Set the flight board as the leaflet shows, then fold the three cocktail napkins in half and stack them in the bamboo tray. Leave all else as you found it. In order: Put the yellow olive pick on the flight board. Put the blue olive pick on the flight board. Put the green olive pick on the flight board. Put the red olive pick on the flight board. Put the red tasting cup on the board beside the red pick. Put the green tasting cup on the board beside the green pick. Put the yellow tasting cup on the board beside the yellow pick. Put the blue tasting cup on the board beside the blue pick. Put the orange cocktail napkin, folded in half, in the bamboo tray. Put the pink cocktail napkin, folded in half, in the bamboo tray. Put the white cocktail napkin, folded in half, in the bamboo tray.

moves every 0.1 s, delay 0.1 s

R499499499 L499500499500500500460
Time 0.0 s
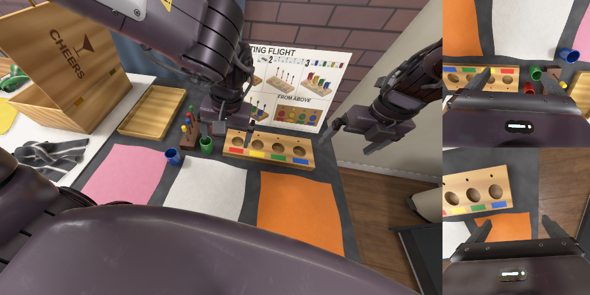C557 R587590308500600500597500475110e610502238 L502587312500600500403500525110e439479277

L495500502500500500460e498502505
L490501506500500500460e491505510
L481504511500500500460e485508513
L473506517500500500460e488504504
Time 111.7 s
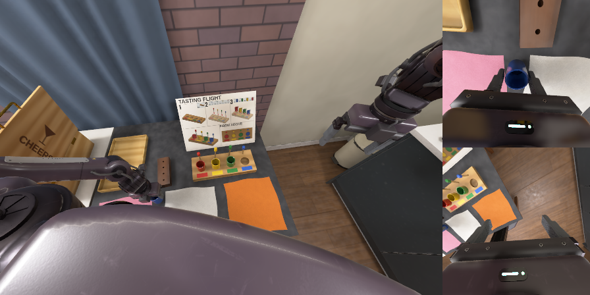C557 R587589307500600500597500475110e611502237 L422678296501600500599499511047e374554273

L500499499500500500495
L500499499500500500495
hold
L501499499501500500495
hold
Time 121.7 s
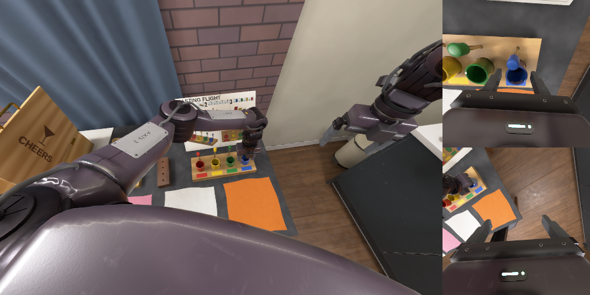C557 R587589307500600500597500475110e610502237 L531671344500600500599500511062e469571317

L497471495
L496471491
L494473489e491484506
L495479489e495483505
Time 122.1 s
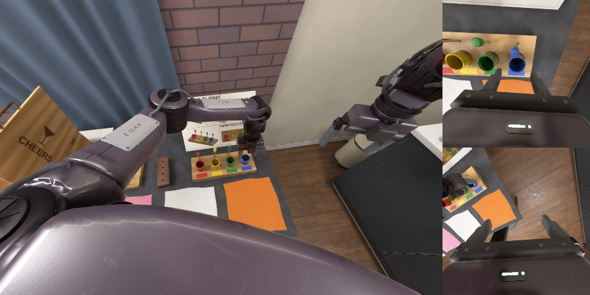C557 R587589307500600500597500475110e610502237 L530659343500600500599500511062e464565320

L495485491e496488503
L497492494e500495501
hold
L499500499
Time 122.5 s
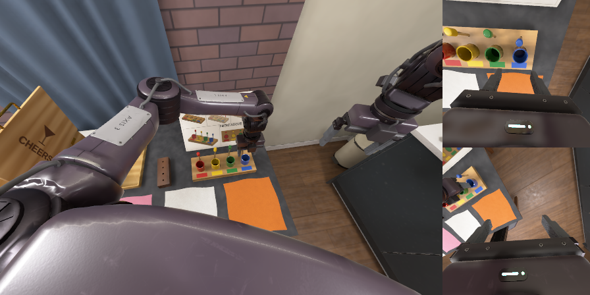C557 R587589307500600500597500475110e610502237 L529652339500600500599500511062e461559322

hold
hold
hold
B499498502
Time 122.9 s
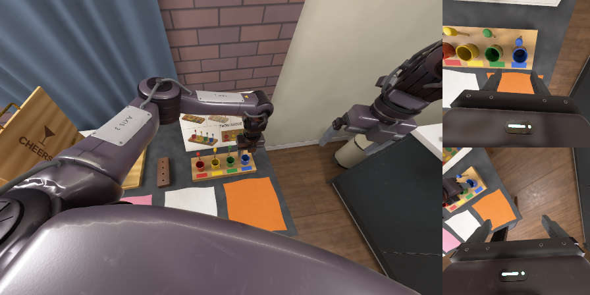C557 R587589307500600500597500475110e610502237 L529652339500600500599500511062e461559322

B494491507
B486480516
B479469524
B474460531
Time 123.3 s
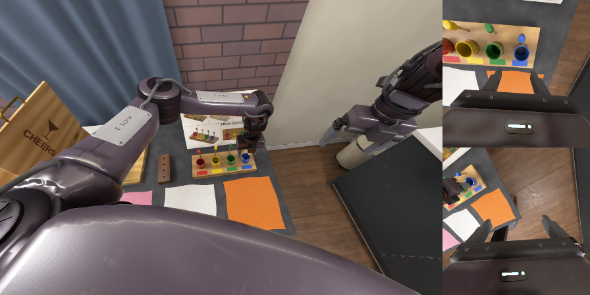C557 R587589306500600499597500475110e610502235 L530652338501600499599500511062e463559321

B469454536
B467450539
B467449540
B468450539
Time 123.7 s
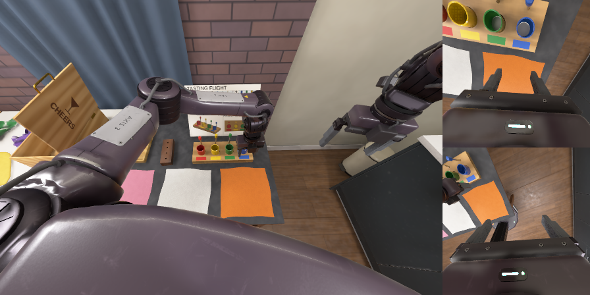C557 R587589307500600500597500475110e608502238 L529652339500600500599500511062e461559326

B470454536
B474460532
B479469525
B485479517
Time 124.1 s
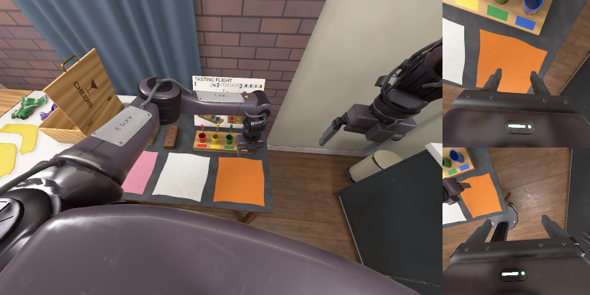C557 R586589308500600500597500475110e608502239 L529652340500600500599500511062e460560325

B493489509
hold
hold
hold
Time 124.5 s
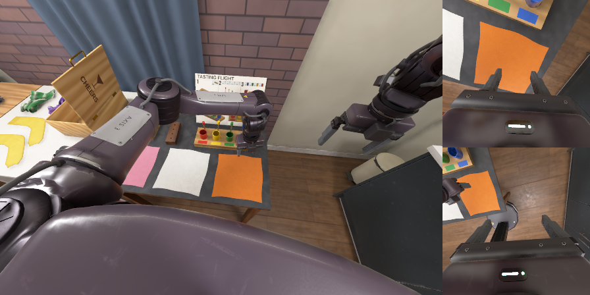C557 R586589308500600500597500475110e609502238 L529652340500600500599500511062e460560322

hold
hold
hold
hold
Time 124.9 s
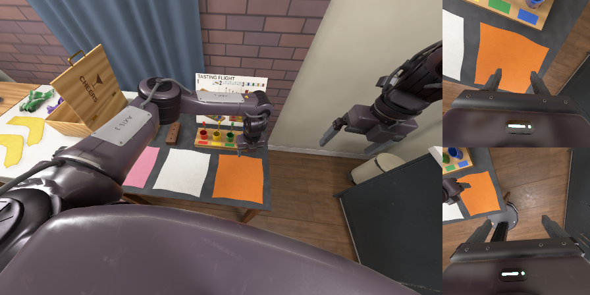C557 R587589307500600500597500475110e610502237 L529652339500600500599500511062e461559322

hold
hold
L498500499500500500495
L497500498500497500500
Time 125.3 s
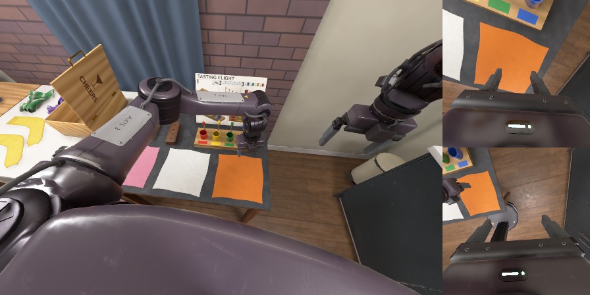C557 R587589307500600500597500475110e610502237 L529652339500600500599500511062e461559322

L494501496500494500500e499498501
L490503496500490500500e493496501
L487504496500486500500e490501501
L485506495500483500495e488506501
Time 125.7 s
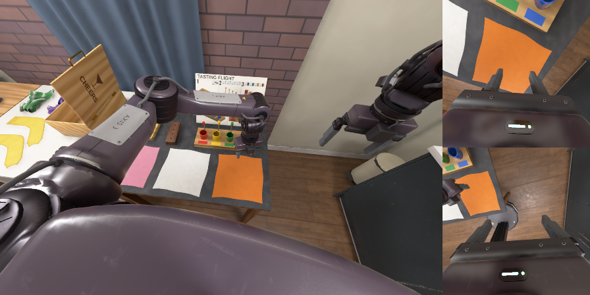C557 R587589307500600500597500475110e610502237 L526654338500600500597500523057e459559322

L485507494500482500500e488507501
L485506495500482500495
L485506494500482500500
L485507494500482500500
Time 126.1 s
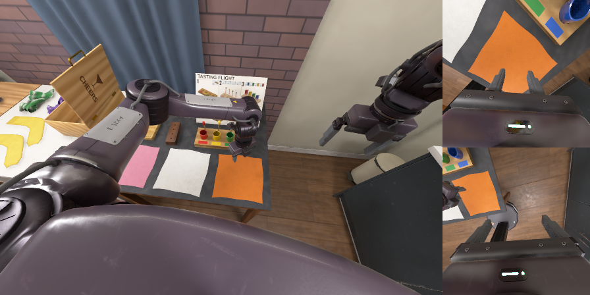C557 R587589307500600500597500475110e610502237 L520656336500600500587500549047e453561323

L484507494500482500500
L484506494500482500500
L484506494500482500500
L485507495500482500497
